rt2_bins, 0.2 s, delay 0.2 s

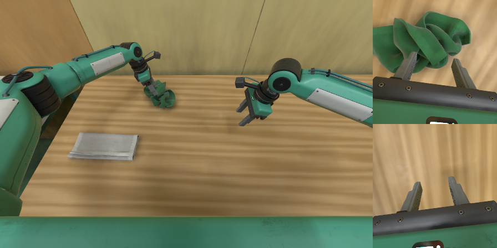R 525 -205 971, 14 26 -96, 99 0 14, 50. L 782 161 891, 7 -30 -95, -97 -22 0, 66. Base. Head 0 52. Camera 132 -1 1434, 61 0 -79, 0 -100 0

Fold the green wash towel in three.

0 128 128 128 128 128 128 139 128 127 120 128 128 128 102 128 128 128 128 128
